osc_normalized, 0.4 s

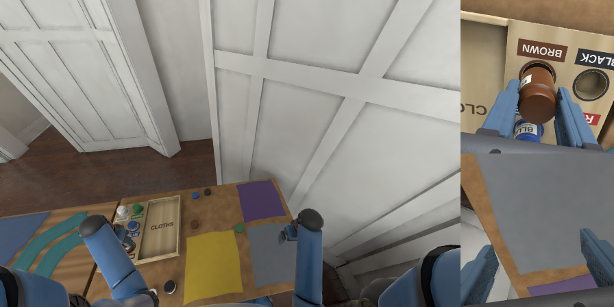R 336 -286 116, 0 0 -100, 0 100 0, 94. L 353 472 88, 0 0 -100, -13 99 0, 41. Base. Camera 132 -3 875, 71 -3 -71, -4 -100 0

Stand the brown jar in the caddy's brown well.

[0.000, 0.000, 0.000, 0.000, 0.000, 0.000, -1.00, -0.004, 0.001, -0.031, 0.000, 0.000, 0.000, 0.25, 0.000, 0.000, 0.000]
